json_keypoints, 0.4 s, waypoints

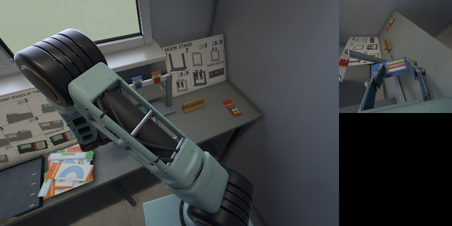R 442 92 115, 39 -76 -52, -79 1 -61, 68. Base. Camera -6 115 732, 61 -17 -77, -26 -96 0
{"arm": {"points": [394.5, 183.7, 177.3, 476.3, 92.1, 142.2, 406.9, 92.7, 88.6]}, "base": [0.0, 0.0, 0.000]}

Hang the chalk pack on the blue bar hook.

{"arm": {"points": [373.5, 182.2, 164.4, 466.5, 95.6, 155.0, 417.7, 92.9, 85.0]}, "base": [-0.1, -0.1, 0.000]}
